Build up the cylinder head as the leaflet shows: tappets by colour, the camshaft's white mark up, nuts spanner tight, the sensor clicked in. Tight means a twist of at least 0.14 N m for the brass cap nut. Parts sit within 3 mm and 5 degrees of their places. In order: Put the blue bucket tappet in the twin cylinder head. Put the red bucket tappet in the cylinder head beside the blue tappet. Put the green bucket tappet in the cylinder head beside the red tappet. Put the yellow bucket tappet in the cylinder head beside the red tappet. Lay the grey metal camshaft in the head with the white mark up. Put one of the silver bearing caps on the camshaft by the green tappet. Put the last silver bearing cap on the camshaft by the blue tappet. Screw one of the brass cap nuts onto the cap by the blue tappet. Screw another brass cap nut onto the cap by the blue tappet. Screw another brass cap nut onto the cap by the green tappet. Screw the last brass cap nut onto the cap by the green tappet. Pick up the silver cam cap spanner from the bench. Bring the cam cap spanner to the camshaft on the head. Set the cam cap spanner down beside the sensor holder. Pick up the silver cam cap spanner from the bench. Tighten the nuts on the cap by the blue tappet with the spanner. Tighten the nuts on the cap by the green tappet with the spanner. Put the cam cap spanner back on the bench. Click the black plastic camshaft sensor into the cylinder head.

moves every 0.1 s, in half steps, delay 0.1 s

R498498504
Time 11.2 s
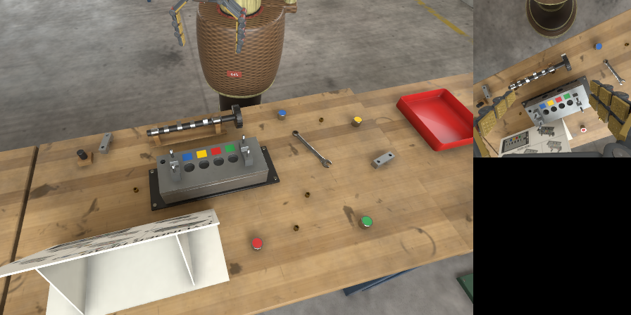C554 R483599407500600501599500486132e497476496

B503501500
B511504500
B521509500
B529512500
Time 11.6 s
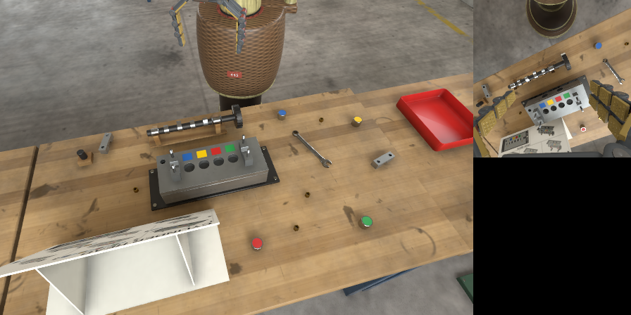C554 R483599404500600500599500486132e498476491

R502500494 B533514500
B533514500
B529512500
B521508500
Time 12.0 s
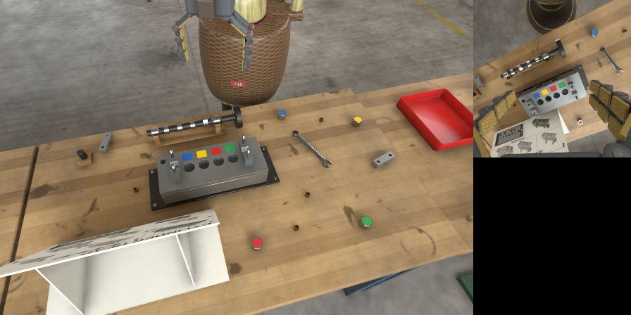C554 R487600390500600501599500486132e501476480

B510504501
hold
hold
hold
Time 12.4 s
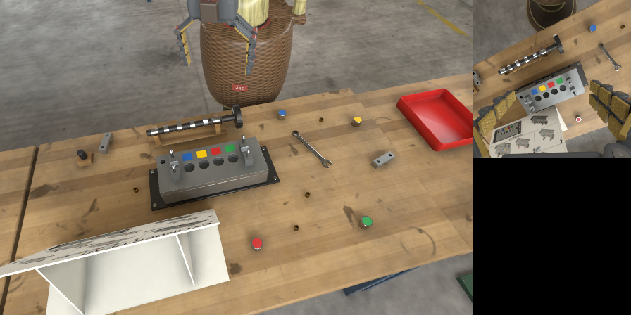C554 R488599387500600501599500486132e503476476

hold
hold
hold
hold
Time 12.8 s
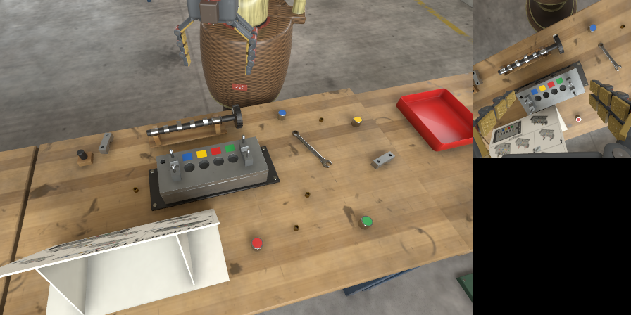C554 R488599387500600501599500486132e503476475

hold
R498484504500502500460
R503472503500504500460
R522464516500510500460
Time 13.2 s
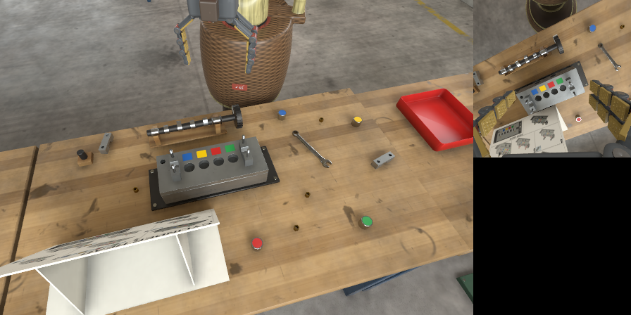C554 R488598387500600501599500485132e503476476

R543472531500518500500
R572502552500528500460
R590534564498538499460
R599560569499544497460
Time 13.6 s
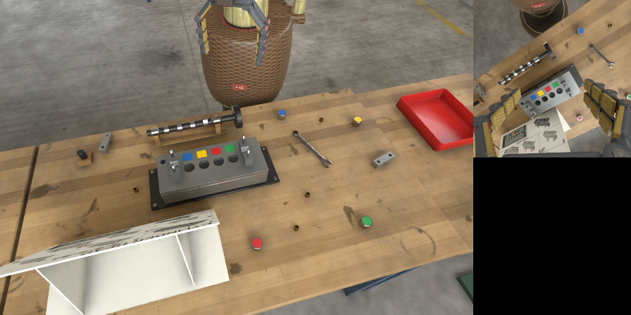C554 R499596394500600501596501471112e505474483

R596570566499548497460
R590582564501550498460
R586588560501552498460
R580594557500554496464
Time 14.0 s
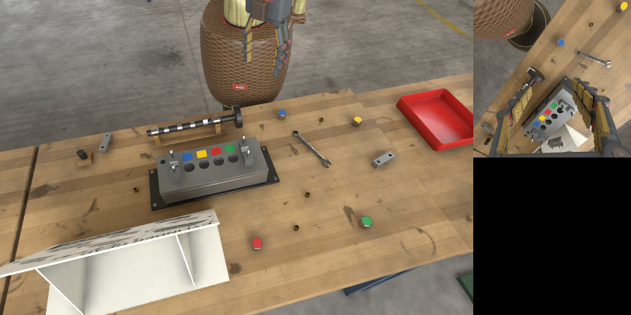C554 R518611407499600500580501440075e508475487

R575600553500554496500
R566608549499552497500
R558616544499550497500
R546620535499546497500
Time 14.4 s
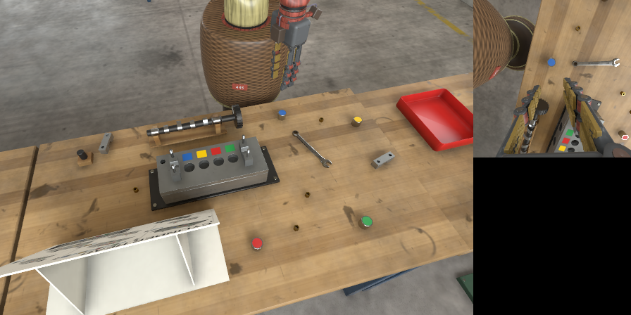C554 R533632417499600500553501415044e514479479

R535618525500542496500
R520600515499532497500
R509576510497522497500
R502546505497514497500
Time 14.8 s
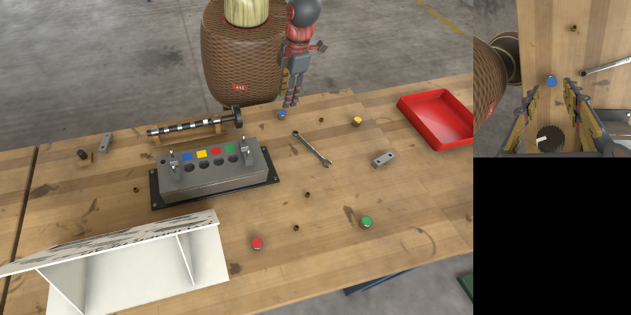C554 R539654421499600501529501404044e523488462

R498526504
R497510501
R497502501500500500500
hold
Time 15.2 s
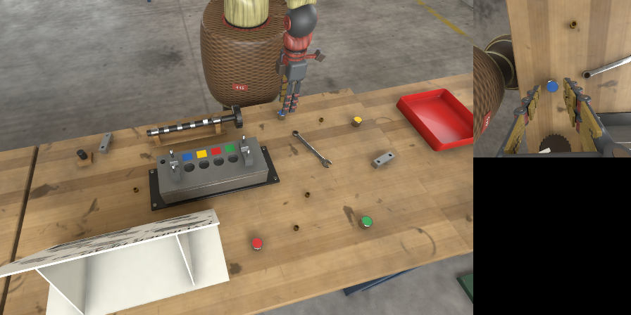C554 R539660421500600500525500403044e525493456

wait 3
R498496504
R498494506
hold
hold
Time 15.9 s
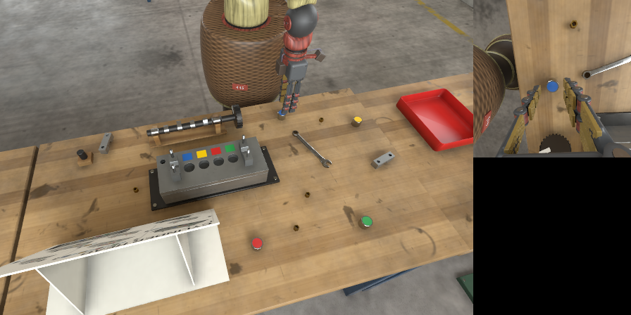C554 R539659422500600500525500403044e525492457

hold
R494508500
R488522497
R489538500
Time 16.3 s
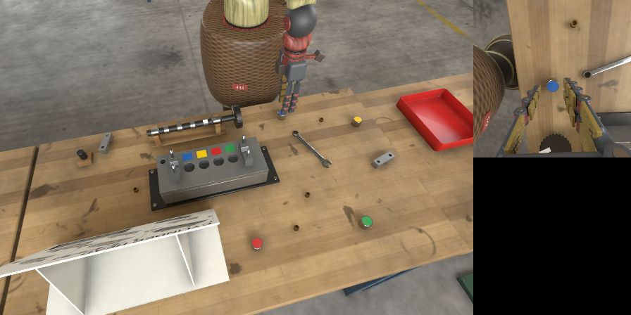C554 R539660422500600500525500403044e525493456

R494544500
R497534501
R499518502
R498504504
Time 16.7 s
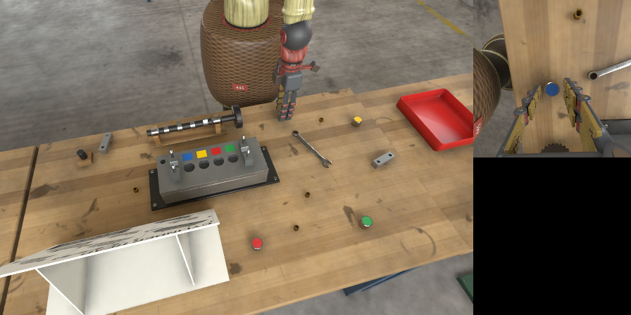C554 R538668421500600500525500403044e527499449

hold
hold
R499496502498500499471
hold
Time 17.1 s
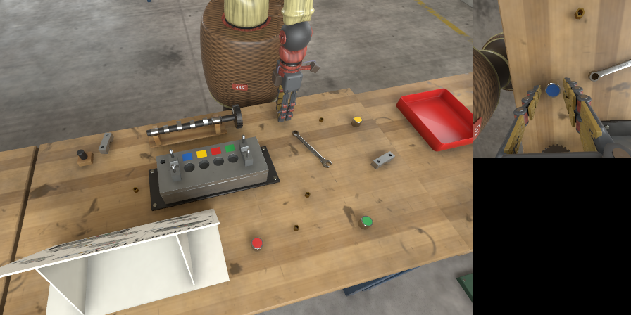C554 R538669421500600500525500403044e527499448

hold
hold
R497498501
hold
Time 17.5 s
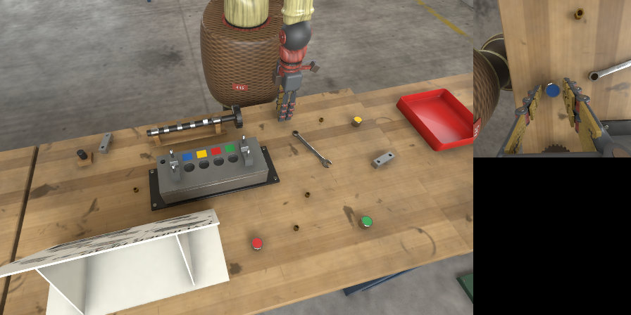C554 R538669421500600499525499403038e527499449

hold
R499496502
hold
hold
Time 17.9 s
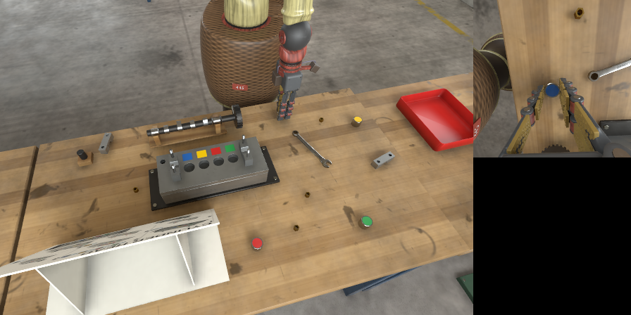C554 R538669421500600499525499403028e527499449

hold
hold
R497482501
R496462500
R487428490
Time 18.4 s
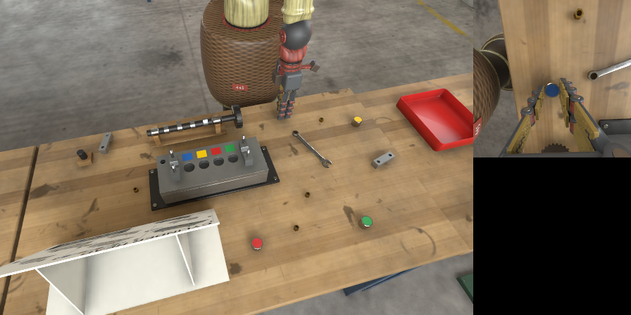C554 R538667421500600499525499403028e527499449

R471404481
R449394457
R429400442
R414414425
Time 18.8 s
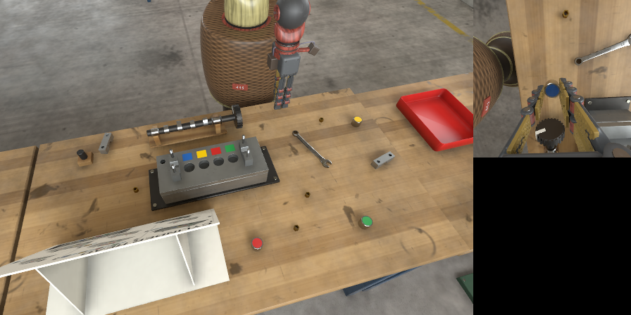C554 R531649415501600499525499403028e519488461

R407426418501502503500
R401440415
R399446415
R397456414
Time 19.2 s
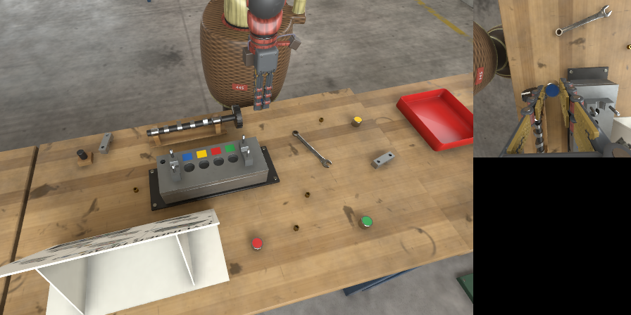C554 R513636399502600500524500403028e510484464

R394460410
R394468410
R393474410
R393482410
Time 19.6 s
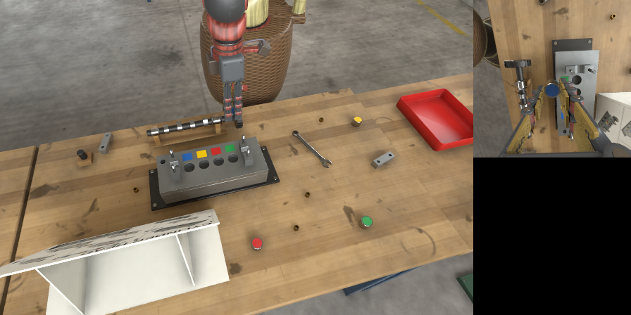C554 R493628380502600500524500403028e502485456

R393492408
R396510411498500504500
R406530419
R434556446
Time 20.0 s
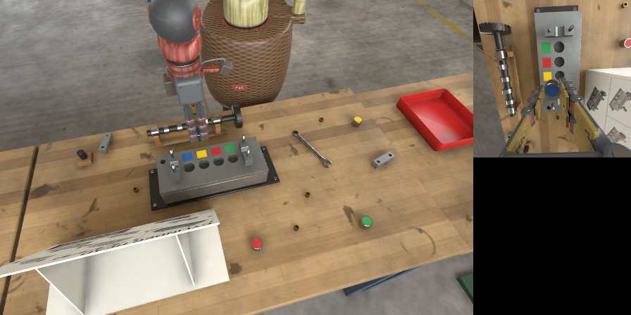C554 R472629362501600501524500403028e493492444

R462574471
R488576493
R496560498
R501540503
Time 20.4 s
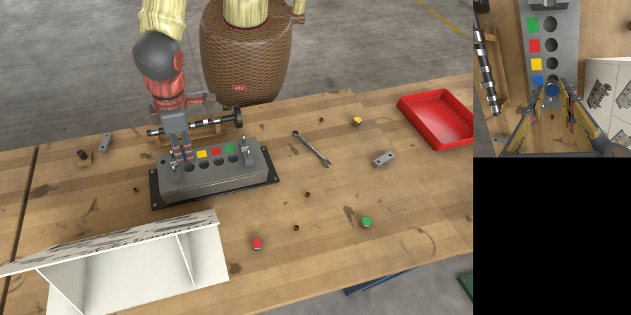C554 R465643356500600500524500403028e487502432

R500524504
R499508502
hold
hold
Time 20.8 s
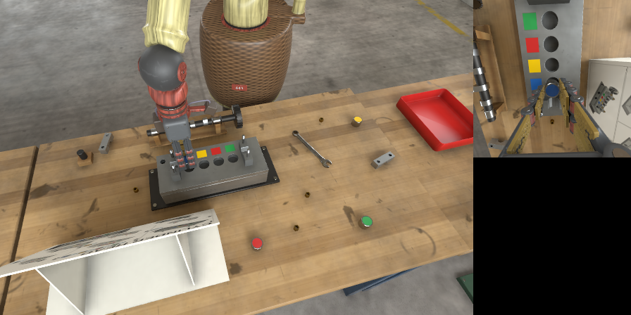C554 R465647356500600500524500403028e486505430

hold
hold
hold
R501496503
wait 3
R502500501
R500504500
R499504502
R499500502
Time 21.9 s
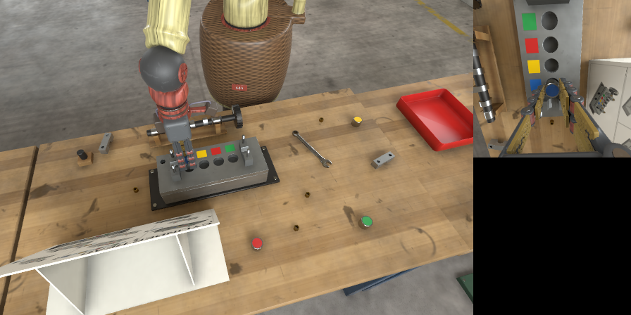C554 R466648356500600500524500403028e486506429

hold
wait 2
R499498502
R499502502
R499506502
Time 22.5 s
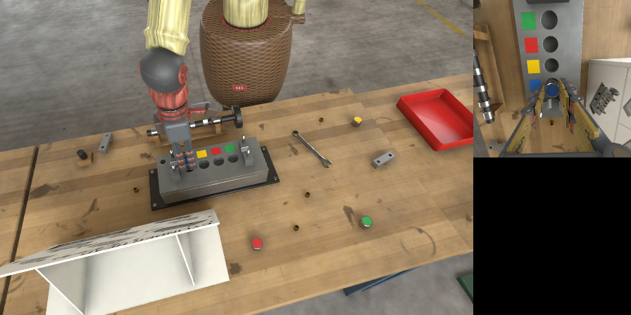C554 R465649356500600500524500403028e486506429

R501510503
R501512503500498500500
R501512503
R499512502
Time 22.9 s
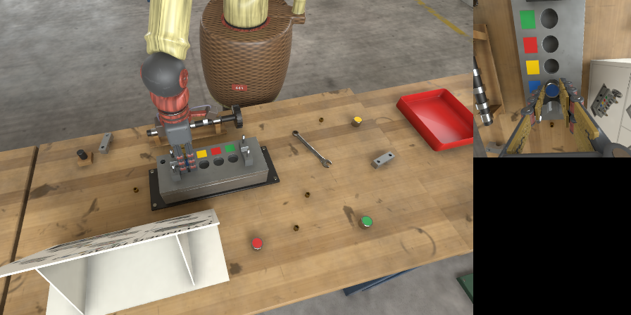C554 R466651356500600500524500403028e486507428

R499508502
R499504502
R499500502
hold
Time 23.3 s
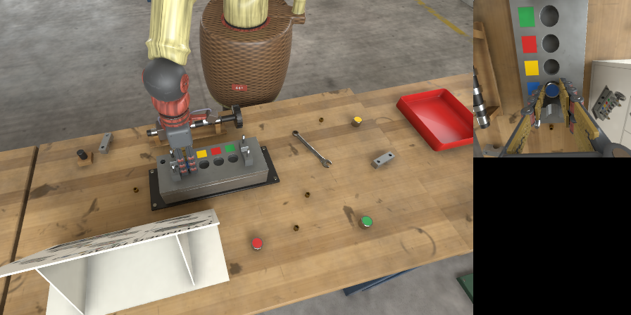C554 R466654356500600500525500403028e485509427

hold
hold
R501496503500500500510
hold
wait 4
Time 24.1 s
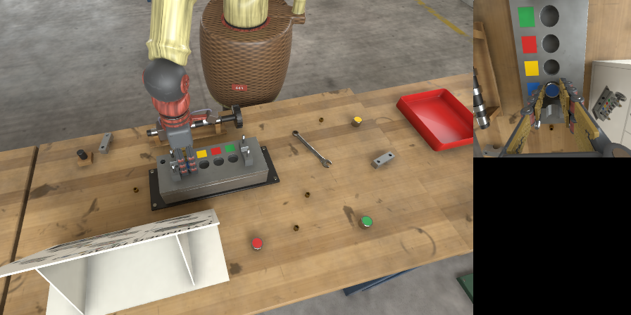C554 R466654356500600500525500403031e485509427

R499498502
hold
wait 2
R499480502
R499460502500500500506
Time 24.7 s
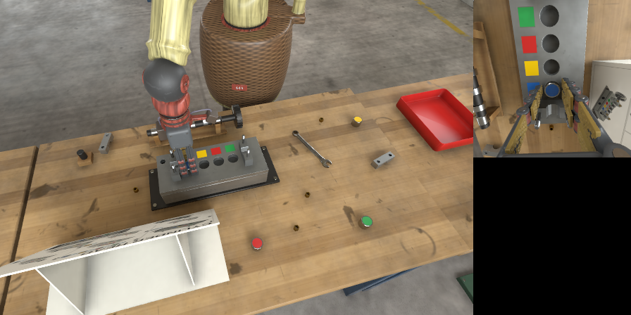C554 R466654356500600500525500403038e485509427

R499434502
R500420504
R504412500
R515414495
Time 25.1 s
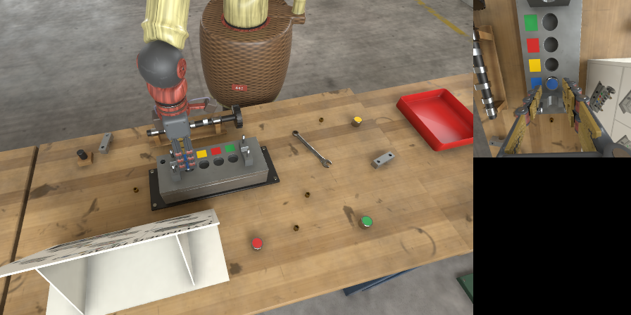C554 R466643356500600500525500403044e487503432

R546432483
R577450465
R601476449
R608496434
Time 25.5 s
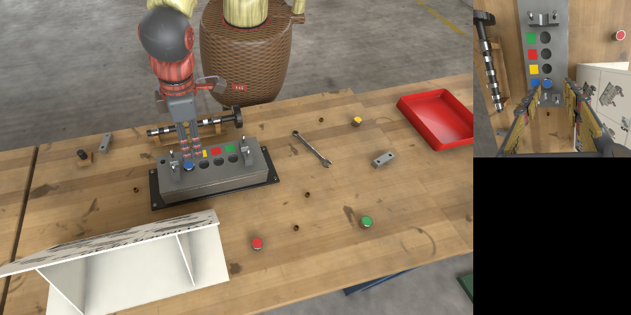C554 R474629352500600500525500403044e492498435

R603514424
R594522416
R582532413
R572538406
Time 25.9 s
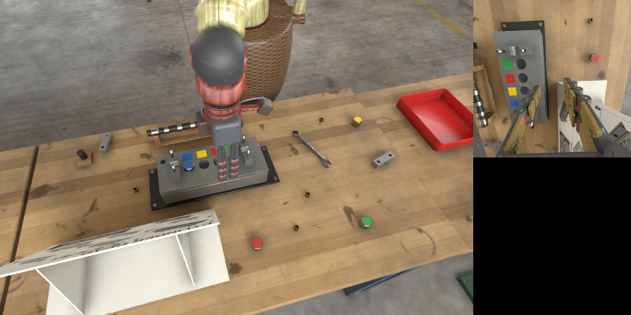C554 R495631337499600501525501403044e501505425

R562552404
R550562406
R537576416
R525580430
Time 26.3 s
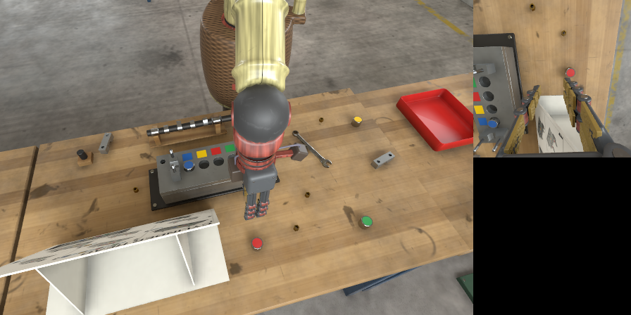C554 R508641318499600502525502403044e507522410

R511572457
R503556477
R499534493
R497520501
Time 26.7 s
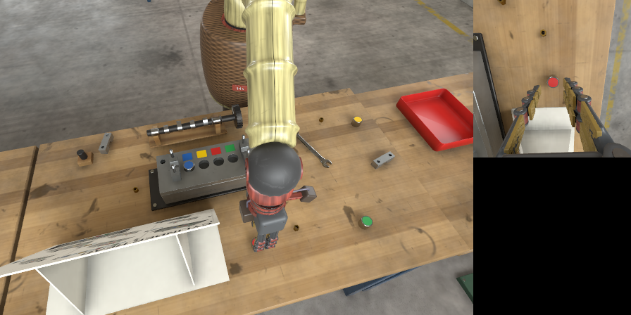C554 R512656307500600501525501403044e509538401

hold
hold
hold
hold
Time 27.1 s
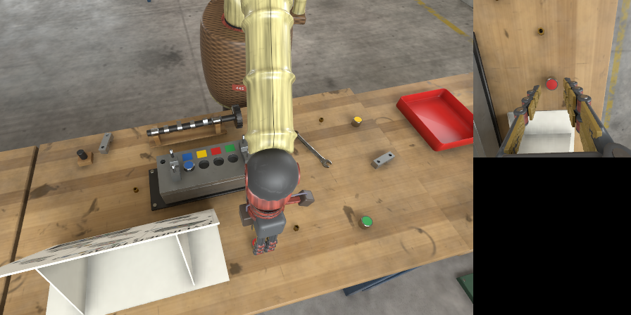C554 R512659306500600500525500403044e509540400

hold
hold
R496496505
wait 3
R498508504
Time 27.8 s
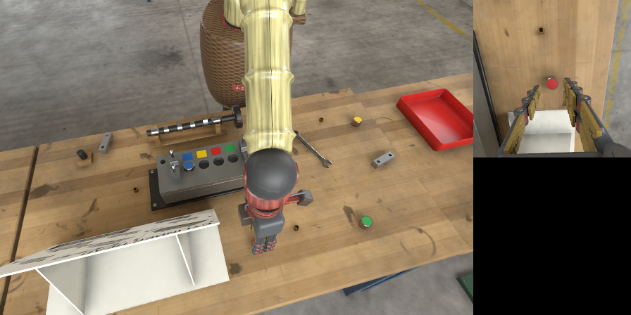C554 R512659307500600500525500403044e509539400

R497522503
R496538505
R497542503
R499532502
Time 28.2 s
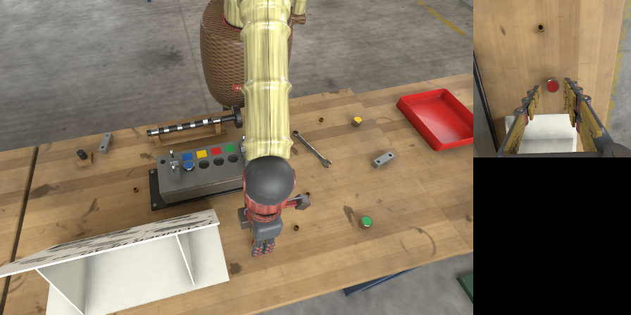C554 R511665307500600501525501403044e509542399

R499516502
hold
hold
hold
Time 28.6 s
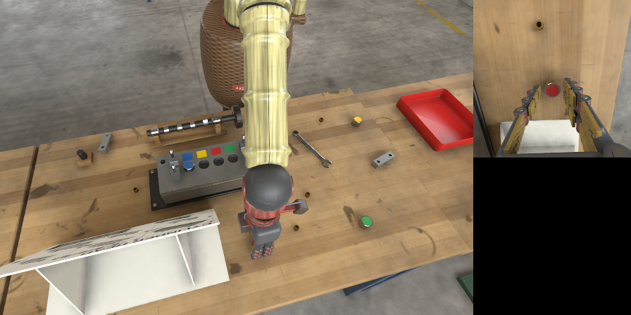C554 R511669307500600500525500403044e509545398

R498496504498500499471
hold
hold
hold
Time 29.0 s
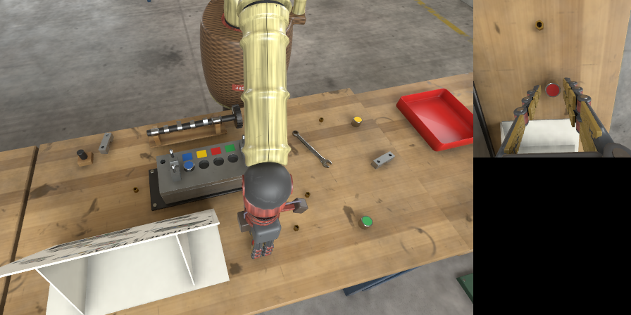C554 R511669307500600500525500403042e509545398

hold
hold
hold
hold
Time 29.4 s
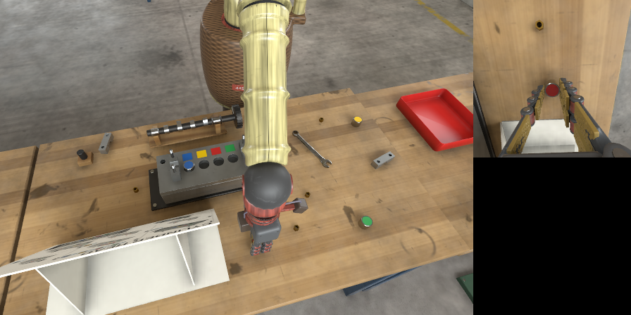C554 R511669307500600500525500403028e509545398

hold
hold
R499486502
R498470504
R494440515
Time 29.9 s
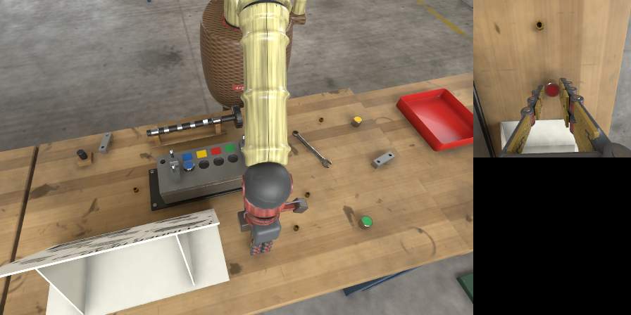C554 R511668307500600500525500403028e509545398

R486416529
R473404554
R463412578
R454428595
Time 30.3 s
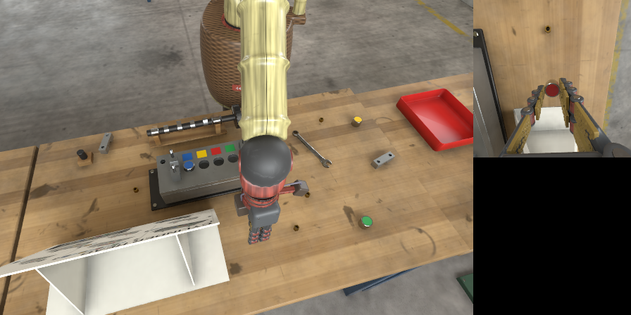C554 R509654312500600499525499403028e508531405

R451440603
R448454608504502500500
R447466610
R446478614
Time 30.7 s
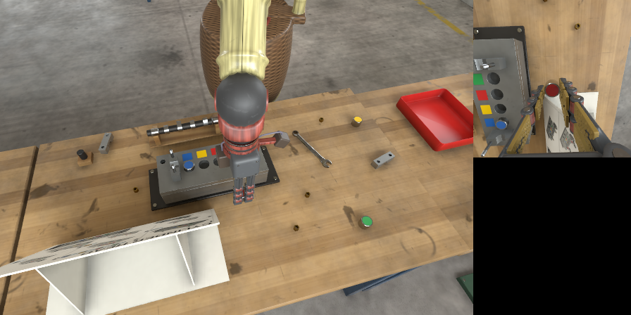C554 R500642332500600498525498403028e503512419

R446488614
R451504603
R460520585
R473530554
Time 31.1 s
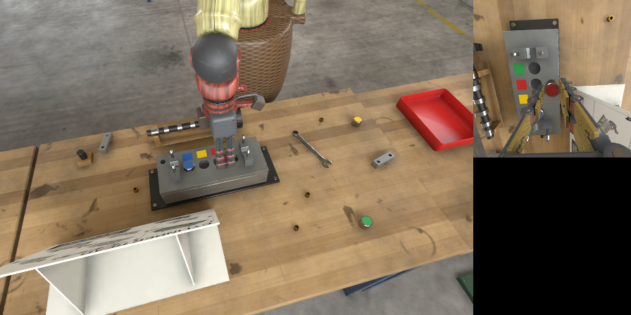C554 R490640354501600499524499403028e498501433

R486532529
R495524513
R498512506
R498500504
